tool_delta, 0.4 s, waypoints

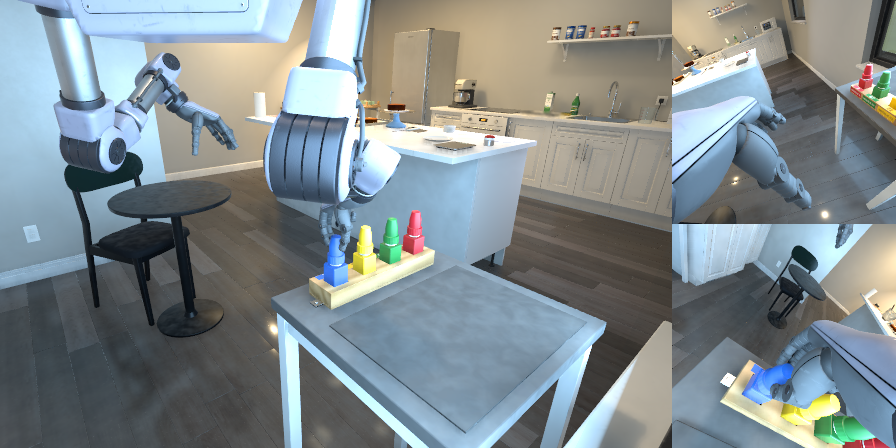R 2 357 796, 0 100 0, -62 0 78, 27, tips 15 26 124, 22 68 125, 5 68 125, -11 40 63, -27 38 57. L -338 201 1089, 24 95 -21, -72 3 -69, 96, tips 15 12 123, 26 -105 124, 5 -106 125, -16 -106 122, -40 -102 103. Base. Camera 1347, 0 37 93, 100 -1 0

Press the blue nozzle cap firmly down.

R501500498500500500499t501500500i500501500m500500500r500500500l500500501 L500500500 B500500500
